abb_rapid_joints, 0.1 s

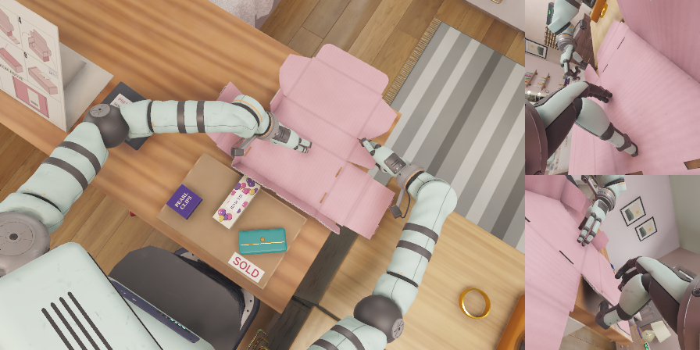R joints 53 36 -21 48 131 -77 -68, 636 -202 35, 30 41 -86, 18 86 48, 31, tips 13 9 91, 13 70 91, 5 36 63. L joints 65 29 -58 80 79 -59 -8, 559 -15 11, 27 4 -96, -23 97 -3, 81, tips 11 12 103, 18 -90 104, 3 -89 105. Torso joints 259. Base. Camera 227 -119 976, 23 11 -97, 53 -85 2
T_ROB_R: MoveAbsJ [52.9,35.6,-21.3,48.3,130.6,-77.1,-68.2], vmax, fine, tool0;
T_ROB_R: g_MoveTo 31.2;
T_ROB_R: Set_thumb [13.0,9.1,91.0];
T_ROB_R: Set_index [13.1,69.5,91.3];
T_ROB_R: Set_middle [5.3,36.3,62.7];
T_ROB_L: MoveAbsJ [65.0,28.7,-58.1,80.2,79.0,-59.0,-7.5], vmax, fine, tool0;
T_ROB_L: g_MoveTo 80.6;
T_ROB_L: Set_thumb [11.3,11.9,102.6];
T_ROB_L: Set_index [18.3,-90.1,103.7];
T_ROB_L: Set_middle [3.2,-89.0,105.3];
Set_torso [259.1];
Set_base [0.0,0.0,0.0];

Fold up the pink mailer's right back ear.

T_ROB_R: MoveAbsJ [53.6,36.6,-22.8,52.0,130.0,-75.3,-64.8], vmax, fine, tool0;
T_ROB_R: g_MoveTo 31.0;
T_ROB_R: Set_thumb [12.9,8.9,90.6];
T_ROB_R: Set_index [13.1,69.7,91.3];
T_ROB_R: Set_middle [5.3,36.3,62.8];
T_ROB_L: MoveAbsJ [64.4,27.9,-58.6,78.5,78.9,-58.3,-8.5], vmax, fine, tool0;
T_ROB_L: g_MoveTo 74.0;
T_ROB_L: Set_thumb [21.0,6.0,104.6];
T_ROB_L: Set_index [18.2,-84.7,104.7];
T_ROB_L: Set_middle [4.9,-91.8,105.4];
Set_torso [258.3];
Set_base [-0.1,0.0,0.0];
